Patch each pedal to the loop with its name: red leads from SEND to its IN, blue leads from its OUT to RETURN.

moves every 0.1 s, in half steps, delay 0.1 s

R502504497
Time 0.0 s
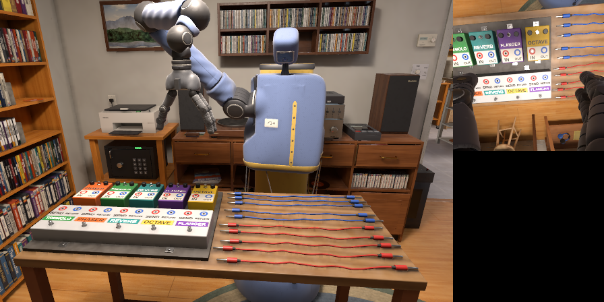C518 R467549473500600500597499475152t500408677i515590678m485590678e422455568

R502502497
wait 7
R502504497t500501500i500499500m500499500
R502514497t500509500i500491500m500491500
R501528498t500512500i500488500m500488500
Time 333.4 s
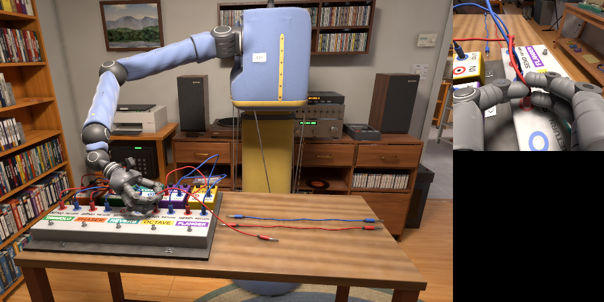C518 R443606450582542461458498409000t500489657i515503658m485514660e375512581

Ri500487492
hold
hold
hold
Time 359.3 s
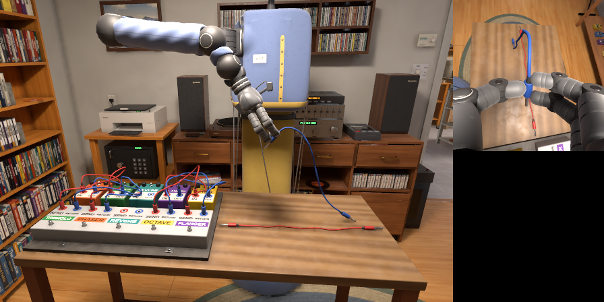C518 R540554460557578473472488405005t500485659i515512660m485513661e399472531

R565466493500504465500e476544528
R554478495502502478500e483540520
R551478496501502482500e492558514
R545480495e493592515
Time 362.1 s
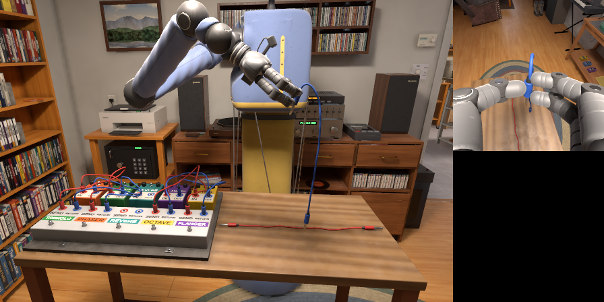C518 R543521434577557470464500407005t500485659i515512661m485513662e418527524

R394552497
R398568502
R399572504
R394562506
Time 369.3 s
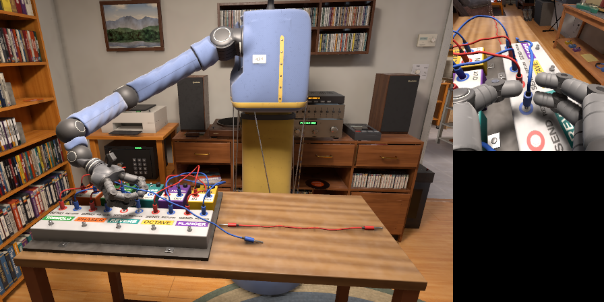C518 R429601451582542462459500409015t500480659i515518660m485518660e383540587

Rt500503500i500495500m500495500
Rt500503500i500495500m500498500
Rt500504499i500495500m500500499
Rt500499499i500495500
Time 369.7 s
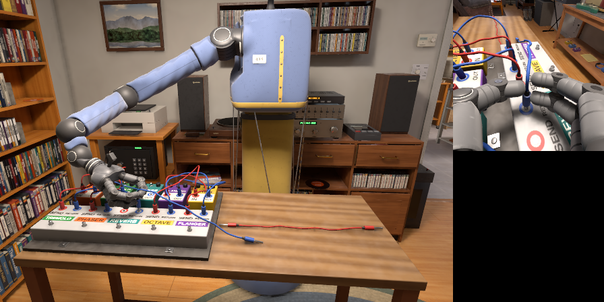C518 R429601451582542462459500409006t500484659i515512660m485514661e383540587

Ri500495500m500500499
Ri500495500
Ri500495500
Rt500508496i500495497m500494497
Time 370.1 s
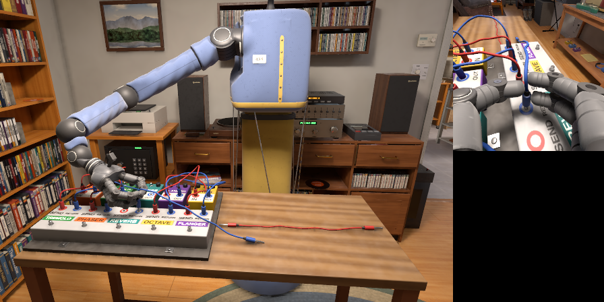C518 R429602451582542462459500409005t500483659i515506660m485514660e383540587

Rt500516491i500490493m500488494
Rt500521487i500486490m500484491
Rm500484491
R503504499m500483491
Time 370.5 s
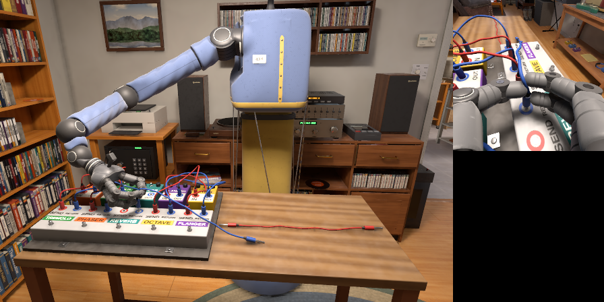C518 R429602451582542462459500409000t500488657i515503658m485513659e383540587

R503506499t500517489
R503508499
R503512502i500488492
R505518503m500482491
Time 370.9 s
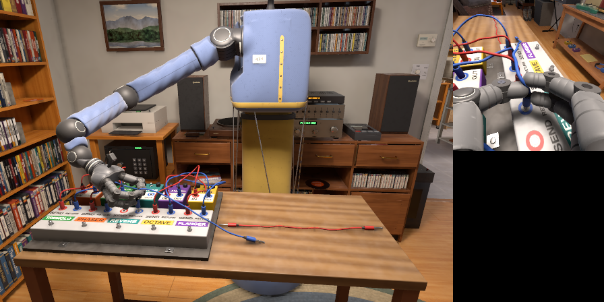C518 R429602451582542462459499409000t500489656i515502658m485514659e383540587

R507524504
R505528503
R505534503
R506534501
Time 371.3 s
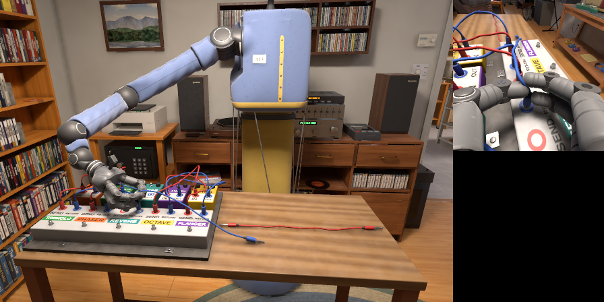C518 R429604451582542462459499409000t500489656i515501658m485514660e383541587

R508532502
hold
R506528501
hold
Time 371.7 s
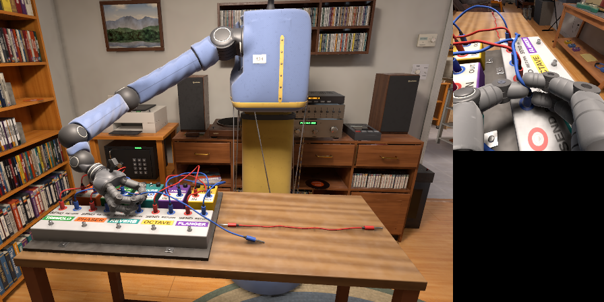C518 R429607451582543462459498409000t500489656i515500657m485515659e384542587

hold
R506518501t500516490i500490494m500482491
R506512501t500510494i500497497m500487494e492494516
R503508502t500498500i500511502m500498499
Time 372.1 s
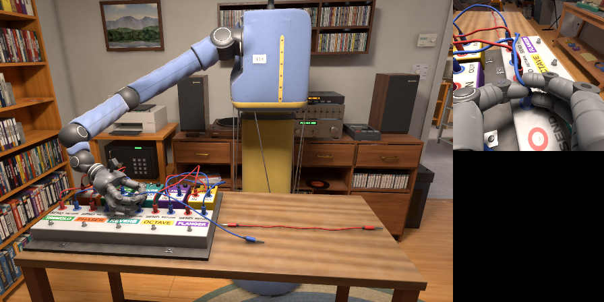C518 R429607451582543462458498409000t500489656i515500656m485515659e384542587

R500502504t500489503i500520503m500506500
R488492509t500487504i500521504m500507501
R476480513500500500500t500489502i500518502m500506500
R472460511491496506500t500496500i500507501m500503500
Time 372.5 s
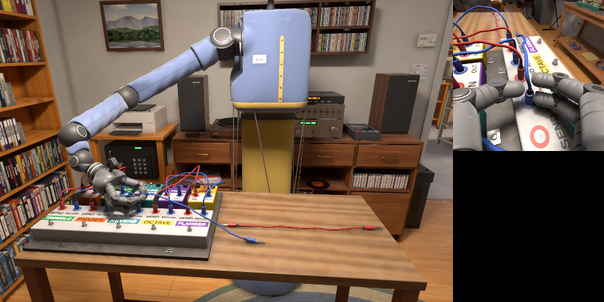C518 R428606452582543462459499409015t500481659i515516659m485519660e383540588

R480444506485490514500i500501500
R487422502477482523500i500498500
R495406501470476531500i500498500m500499500
R496386500464470537500
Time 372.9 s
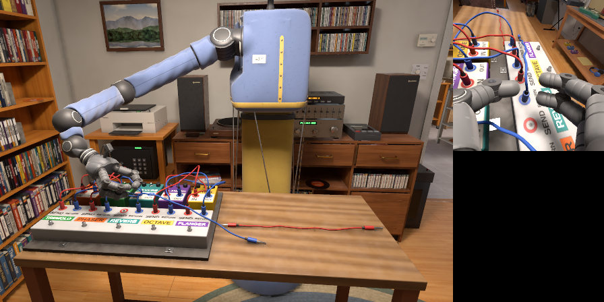C518 R423594455580547463466486407023t500477658i515523660m485522660e378532591

R496378500460466539500
R499384497463464538500
R509398496466464538500
R538428488468462534500
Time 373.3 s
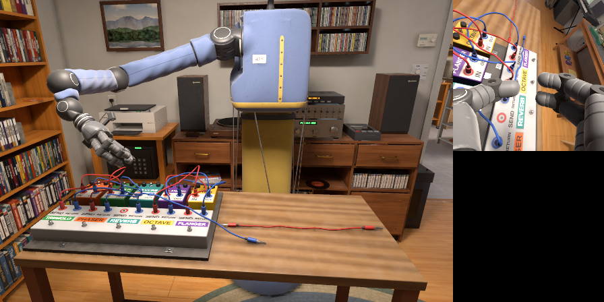C518 R422569455573559466496454411022t500477659i515522660m485521660e373517590

R566460479469462532500
R599488468470460534500e507482465
R619502465469456535500
R630508462468452537500
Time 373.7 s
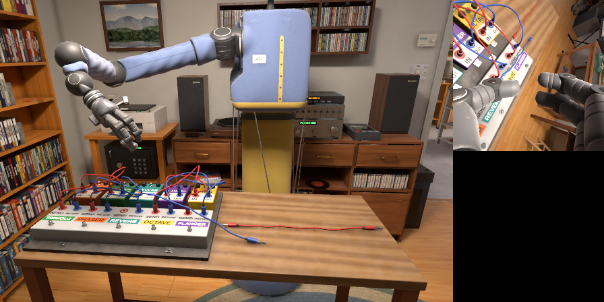C518 R434558452565570470533438429022t500477659i515522660m485521660e374511581

R632512463468450537500
R632510463471448536500
R632510463474446536500
R630510462475446534500
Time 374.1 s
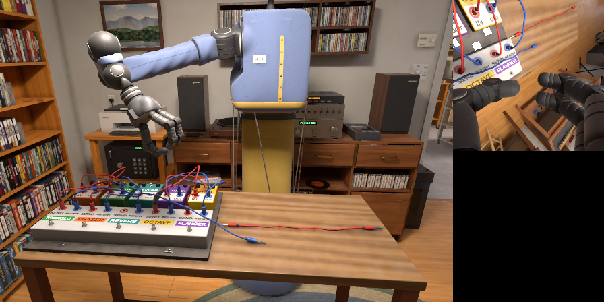C518 R458559445556579475567439458022t500477659i515522660m485521660e383511561

R632510463476446532500
R634510464479442531500
R632512463481442531500e575470403
R625518463484440530500e579464408
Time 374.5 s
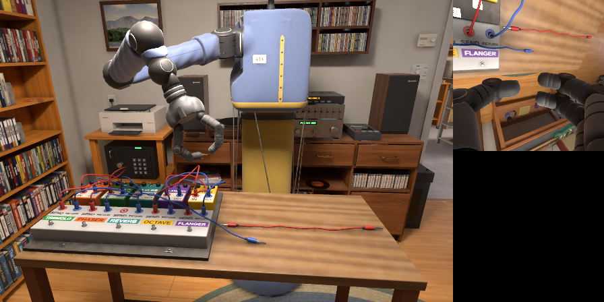C518 R489562436543588481590458507022t500477659i515522660m485521660e399509536

R611528467486440531500e576460420
R590552475487438529500e563442435
R562574482489440526500e545428452
R536592487493442524500e531422468
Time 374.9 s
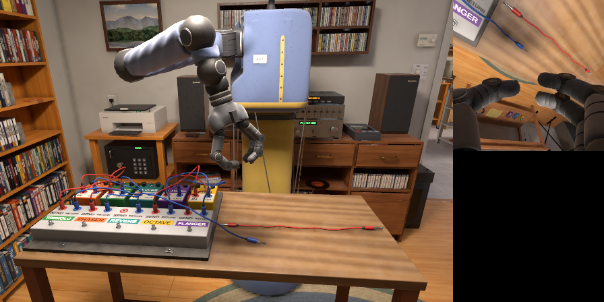C518 R511566430531594487586478546022t500477659i515522660m485521660e419500515

R517600491495448520500e527430474
R507604497496452519500e528442477
R505602496497452517500e531470479
R505604496499452518500
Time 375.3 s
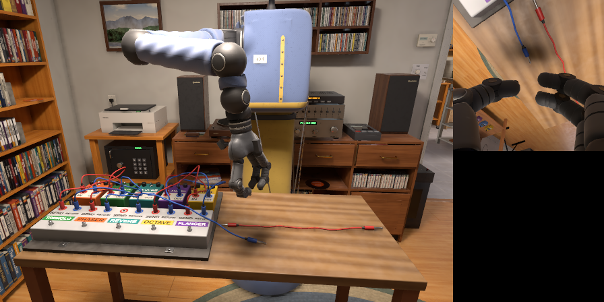C518 R518589428517598494558495581022t500477659i515522660m485521660e431485505

R507602497500452516500
R508594495501456514500
R505578496502462513500
R504558498502472508500
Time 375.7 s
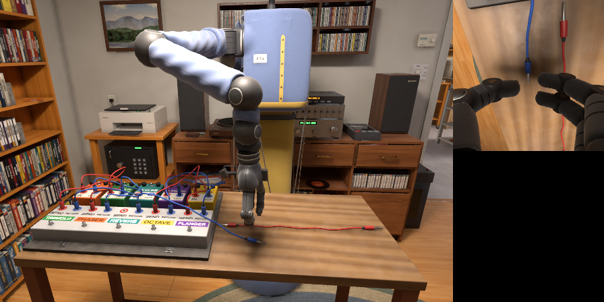C518 R518610428507600499526500597022t500477659i515522660m485521660e443489498

R504540498501482505500
R502520497
R502508497499498502500
hold
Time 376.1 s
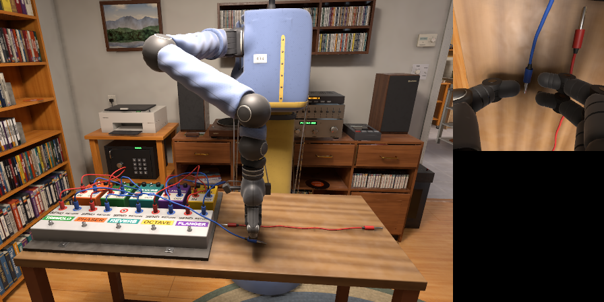C518 R519618428502600501511499599022t500477659i515522660m485521660e449492496

hold
R499512497499506497500
R497524498498512492500
R494534499499514490500
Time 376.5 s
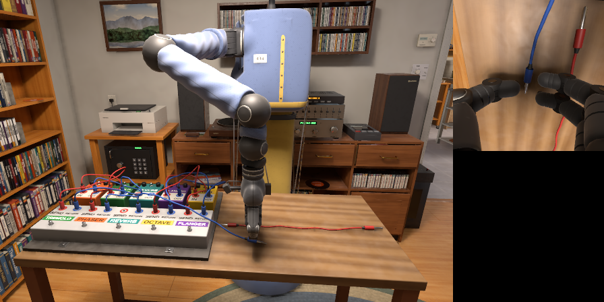C518 R518619428503600500513500599022t500477659i515522660m485521660e449492496

R493536500498514492500
R497532498499508495500
R497528498
hold
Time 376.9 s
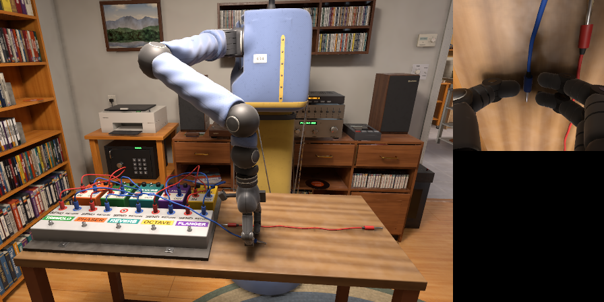C518 R517625428509600498521500598022t500477659i515522660m485521660e444498499

hold
hold
hold
hold
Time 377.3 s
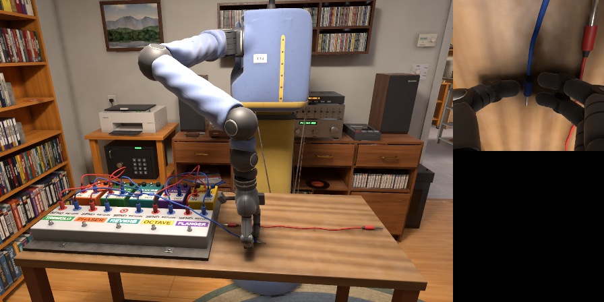C518 R517627428509600498522500598022t500477659i515522660m485521660e444499499

hold
Rt500505500i500495500m500495500
hold
Ri500495500m500495500
Rt500503500i500495500m500495500
Rt500503500i500495500m500495500
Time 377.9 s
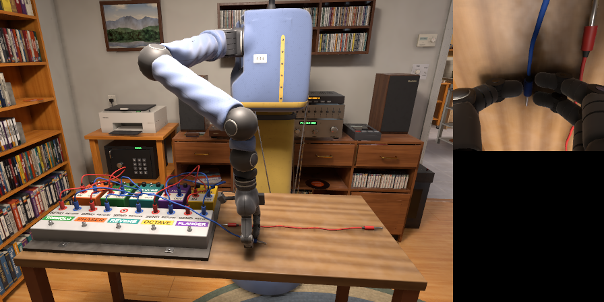C518 R517627428509600498522500598013t500481659i515517660m485517660e444499499

Rt500503500i500495500m500495500
Rt500504500i500495500m500495500
Rt500499500i500498500m500499500
R502506497t500505496i500496497m500497497
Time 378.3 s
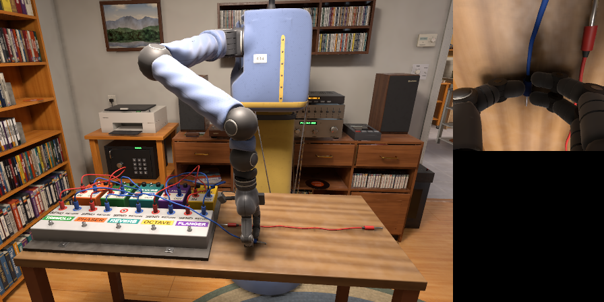C518 R517627428509600498522500598006t500484659i515512661m485512660e444499499

Rt500510493i500492495m500493496
Rt500515490i500489493m500490494
R501504498
R502496497t500516490i500487493m500488494e480484506
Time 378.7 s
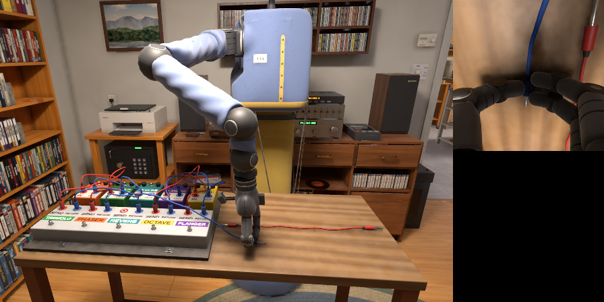C518 R517627428509600498522500598006t500483659i515512660m485511659e444499499

R505480496
R505462499501508498500t500515491i500485492
R500452500500518496500
R495440501500532493500t500509495i500486493m500499501
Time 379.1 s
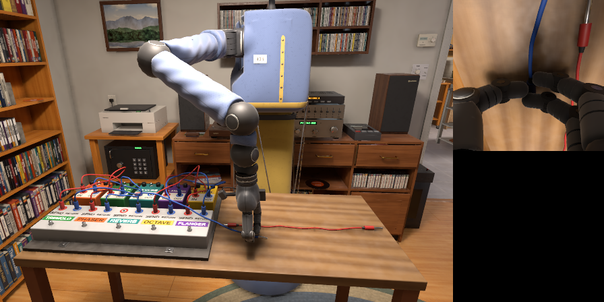C518 R518622428509600498524500597000t500488657i515514662m485502654e443496499

R490428505502544489500
R484420507504554486500
R484414507506562483500t500511494i500484492m500497500
R484408507509564482500t500512493i500483491m500496499e418478551
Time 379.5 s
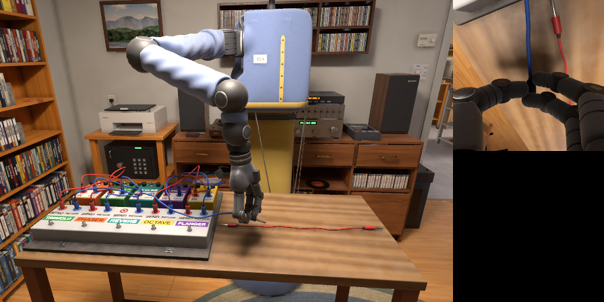C518 R516608429515599495547498588000t500488657i515514662m485501655e431492505

R484406507510564480500t500513492i500482490m500496498e418476555
R485408505511564478500t500514491m500495498e423482554
R482406506513564478500i500481490e423482558
R480412509515562479500
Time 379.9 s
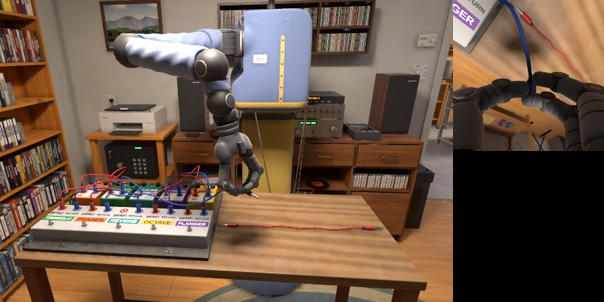C518 R512585431526596489584483551000t500489658i515513662m485501656e418488514

R473422514516562477500t500512492m500494497
R462434521517562475500
R444460531519560476500t500513492i500487493
R431478540522558476500
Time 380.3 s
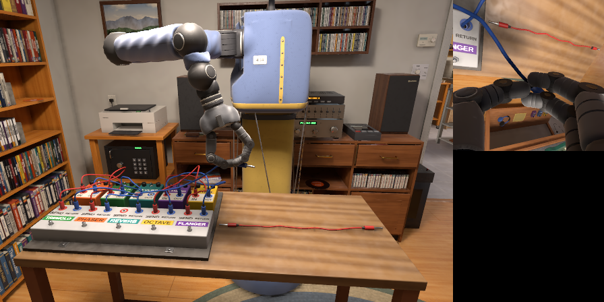C518 R505567435536592485593464505000t500491657i515508660m485501656e405487525

R422490544523558474500e405518615
R414498549524558472500i500486493
R415498552524558472500
R415498552526556472500t500513491m500493496
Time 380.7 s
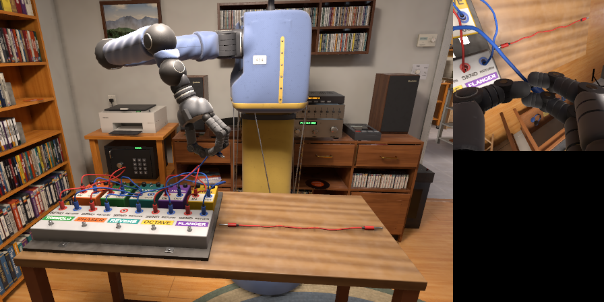C518 R489563445545587480577451460000t500491658i515508660m485501657e389491545

R416498550529556471500i500486492
R415498547531554472500e435502638
R417498548532552470500e443494634
R416498550533552469500t500512492i500487493m500494497
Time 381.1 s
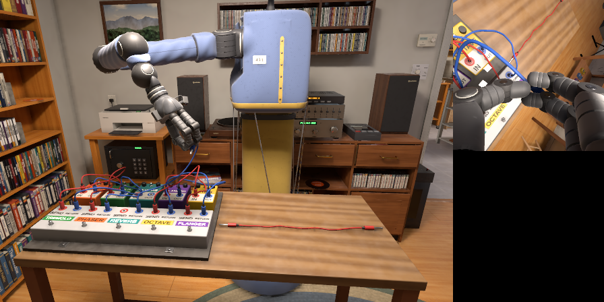C518 R471561457554581476542450424000t500491658i515508660m485501657e376495569

R416500550533550469500t500514491i500486492m500493496
R413496551533550469500
R416496550536548468500
R417500548539546467500
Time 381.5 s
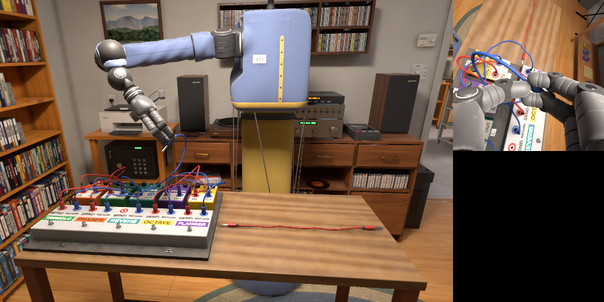C518 R453560469562573472498466406000t500491658i515508661m485501657e368494593

R419506545539544467500
R433528537529534464500t500512492i500487493m500494497
R450556526510520457500t500514491i500485492m500493496
R464582513495510455500
